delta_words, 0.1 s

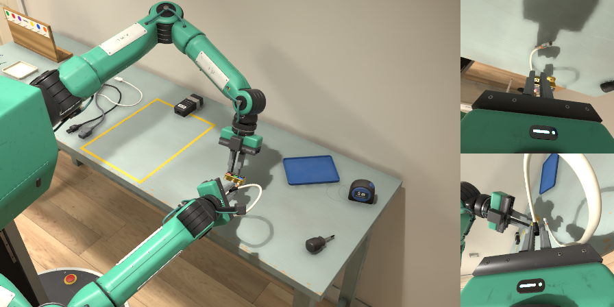R -9 915 932, 41 36 84, 32 81 -50, 11. L -2 939 1028, -21 91 -35, 90 4 -44, 11. Camera 1836, -1 65 76, 100 1 0

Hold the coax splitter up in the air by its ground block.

R right 0 tipright 1 close 11 L right 1 up 1 near 3 tipnear 1 close 11
